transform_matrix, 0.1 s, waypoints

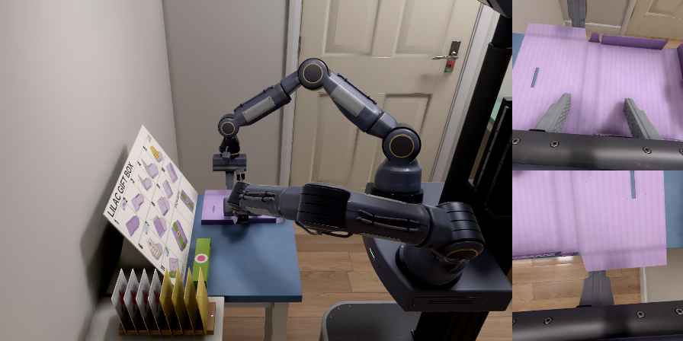R 587 -260 1, 0 26 -97, 100 1 0, 0. L 543 -116 17, 1 -65 -76, -100 -1 0, 70. Base. Camera 530 929 880, -2 -83 -56, -100 2 1
right matrix: -0.006 1.000 -0.004 0.587 0.967 0.007 0.257 -0.260 0.257 -0.002 -0.967 0.001; gripper: 0.000
left matrix: 0.010 -1.000 0.011 0.543 -0.762 -0.015 -0.647 -0.116 0.648 -0.001 -0.762 0.017; gripper: 0.070
base: 0.000 0.000 0.000

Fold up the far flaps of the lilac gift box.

right matrix: -0.010 1.000 -0.004 0.587 0.999 0.010 0.046 -0.246 0.046 -0.004 -0.999 0.022
left matrix: 0.015 -1.000 0.002 0.541 -0.768 -0.013 -0.640 -0.117 0.640 0.008 -0.768 0.012
